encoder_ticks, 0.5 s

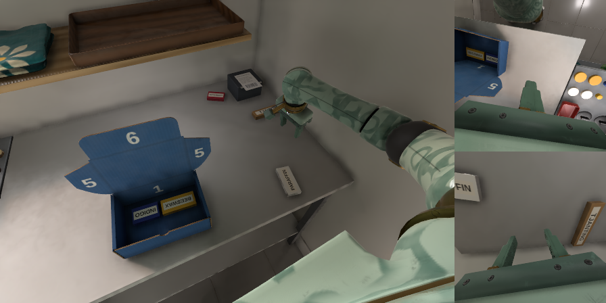R joints 41 50 -36 78 77 -104 128, 507 -480 80, 8 -22 -97, 99 14 5, 56. L joints 54 52 -35 112 128 -137 90, 452 283 255, 4 -15 -99, 13 98 -15, 0. Torso joints 332. Base. Camera 135 -36 622, 55 -29 -78, -47 -88 0
2517,2619,1638,2935,2925,863,3501,56,2661,2636,1649,3318,3509,487,3070,0,332,0,0,2048

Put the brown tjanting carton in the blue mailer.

2588,2571,1662,2703,2821,955,3559,56,2661,2637,1649,3318,3509,488,3070,0,332,0,0,2048
